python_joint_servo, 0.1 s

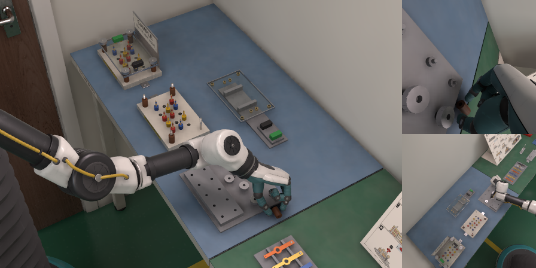R joints 19 33 48 -13 -48 28, 416 -661 18, -29 -40 -87, 81 -59 0, 10, tips 15 29 124, 15 65 125, 7 43 70, -10 40 62, -21 39 56. Torso joints 447. Base. Camera -352 -929 1145, 58 36 -74, 52 -85 -1
arm.servo_j([0.332, 0.575, 0.841, -0.230, -0.838, 0.486])
arm.gripper.move(0.010)
arm.move_thumb(0.015, 0.029, 0.124)
arm.move_index(0.015, 0.065, 0.125)
arm.move_middle(0.007, 0.043, 0.070)
arm.move_ring(-0.010, 0.040, 0.062)
arm.move_little(-0.021, 0.039, 0.056)
torso.move(0.447)
base.move(0.000, 0.000, 0.000)

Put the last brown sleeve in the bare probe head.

arm.servo_j([0.419, 0.490, 0.650, -0.618, -0.839, 0.574])
arm.gripper.move(0.011)
arm.move_thumb(0.015, 0.028, 0.124)
arm.move_index(0.015, 0.065, 0.126)
arm.move_middle(0.007, 0.043, 0.072)
arm.move_ring(-0.010, 0.040, 0.063)
arm.move_little(-0.021, 0.039, 0.058)
